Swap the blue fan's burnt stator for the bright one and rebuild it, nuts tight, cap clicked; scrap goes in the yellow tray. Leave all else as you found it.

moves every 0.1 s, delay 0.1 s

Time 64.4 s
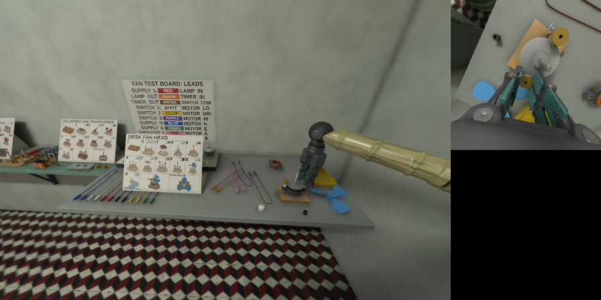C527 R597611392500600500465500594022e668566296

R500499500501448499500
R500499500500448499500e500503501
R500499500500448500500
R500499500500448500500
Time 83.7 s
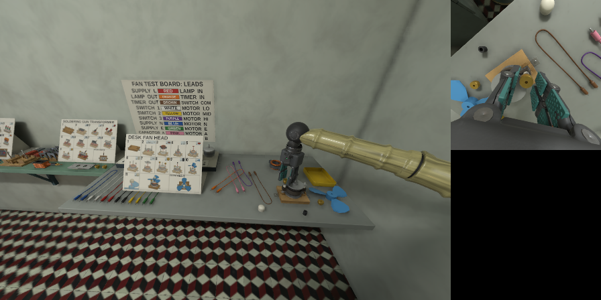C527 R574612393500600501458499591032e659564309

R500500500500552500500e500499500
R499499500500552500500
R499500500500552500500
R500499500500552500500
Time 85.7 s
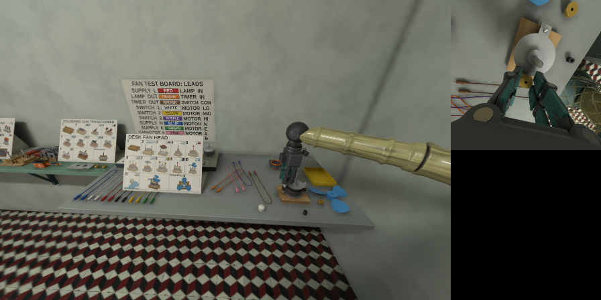C527 R574612393499600501498501400023e658555308

hold
R499500499500500500496
hold
hold
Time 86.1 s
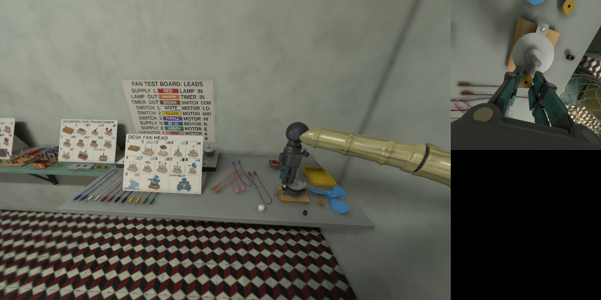C527 R573612393500600501495501400023e658556308

hold
R499500500500478500500
R499500500500456499500
R499500499500448499500e501507501
R500500500500448500500
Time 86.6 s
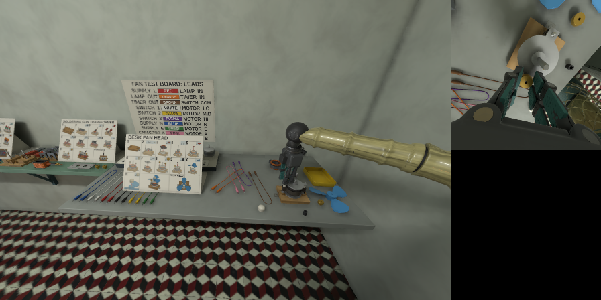C527 R573612393500600501526501403023e658556308

R500500500500448500500
R500500500500447500500
R500500500500447500500e501507501
R500500500500448500500
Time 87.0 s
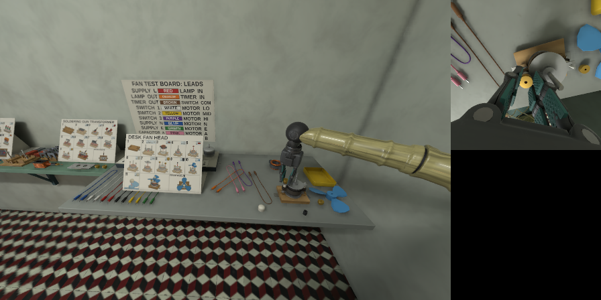C527 R574612393500600501587501450023e658558308

R500500500500448500500
R500500500500448500500
R500500500500448500500e501505500
R500500500500448500500
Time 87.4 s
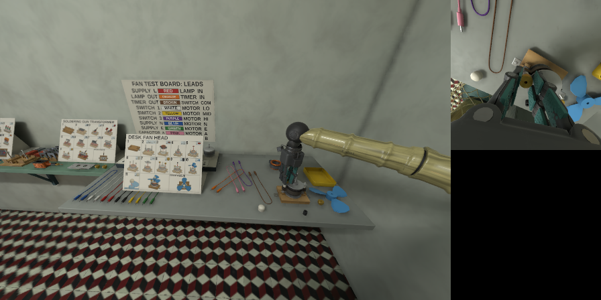C527 R574612393500600501597500525023e658560308

R500500500500448500500e501505500
R500500500500447500500
R500500500500447500500e501507501
R500500500500448500500
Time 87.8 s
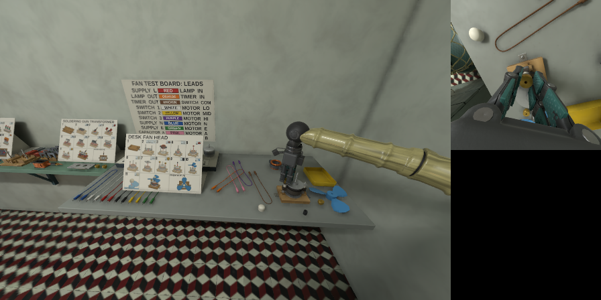C527 R574612393500600501542500591023e659563309

R500500500500448500500
R500500499500448499500
R500500499500448499500e500505501
R500500500500447500500
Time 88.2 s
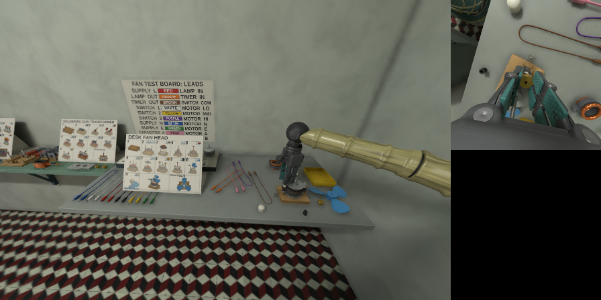C527 R574612393500600501476499597023e659564309

R500500500500447500500
R499500499500448500500
R499500500500448500500e500504501
R499500500500448500500
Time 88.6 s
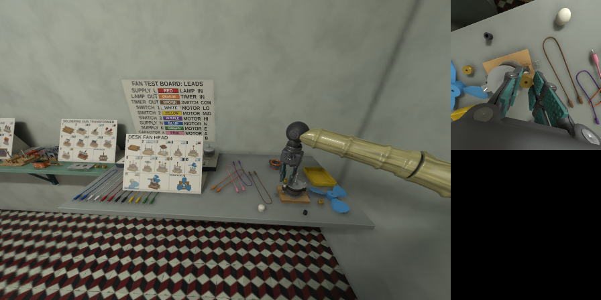C527 R574612393500600501415500552023e659565309

R499500499500448500500e501505500
R500500499500447500500
R500500500500447500500
R500500500500458500500e501505500
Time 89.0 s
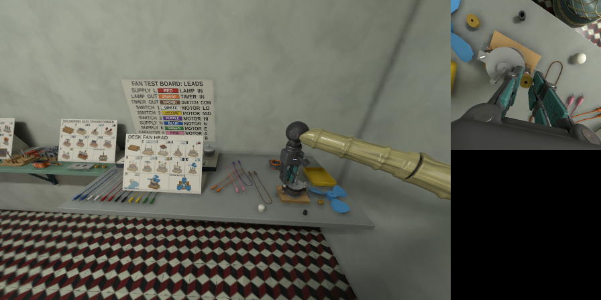C527 R574612393500600500405500467023e659567310

R500500500500478500500
hold
hold
R500500500500522500510
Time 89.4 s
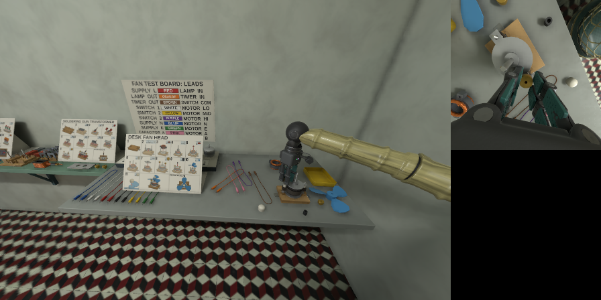C527 R574612393500600501419500441023e659568310

R500500499500543500509
R500500499500552500500e501497498
R499499500500552500500
R499499500500552500500
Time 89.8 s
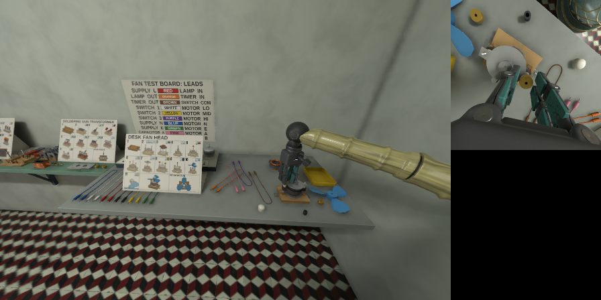C527 R574612393500600501401500488032e659567310

R499499500500552500500e500498500
R500499499500552500500
R500500500500551500500
R499500500500551500500e500497499
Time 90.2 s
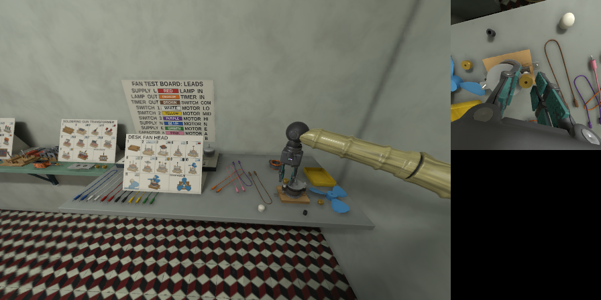C527 R574612393500600501427500568032e659565309

R499499500500552500500
R500500499500552500500
R500500499500552500500e500496499
R499499500500552500500
